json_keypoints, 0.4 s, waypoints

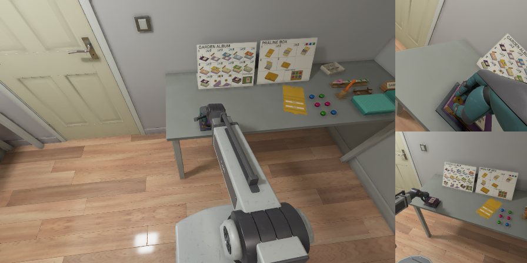R 653 49 61, -1 1 -100, 99 12 0, 12, tips 15 33 122, 24 60 122, 7 61 122, -8 29 64, -17 31 56. Base. Camera 25 162 864, 57 -7 -82, -12 -99 0
{"arm": {"points": [653.6, 47.5, 180.7, 636.8, 46.6, 60.7, 669.1, 50.6, 60.6], "thumb": [15.3, 33.0, 121.7], "index": [23.8, 60.2, 122.4], "middle": [6.9, 60.7, 122.3], "ring": [-7.8, 28.9, 64.0], "little": [-17.0, 31.1, 56.1]}, "base": [0.0, 0.0, 0.000]}

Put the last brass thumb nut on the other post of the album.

{"arm": {"points": [653.3, 49.0, 180.8, 645.3, 55.7, 60.8, 660.9, 43.0, 60.7], "thumb": [16.5, 44.1, 118.4], "index": [22.5, 54.1, 120.4], "middle": [6.5, 54.0, 119.5], "ring": [-8.0, 29.2, 63.0], "little": [-16.3, 31.2, 57.5]}, "base": [0.1, -0.1, 0.000]}
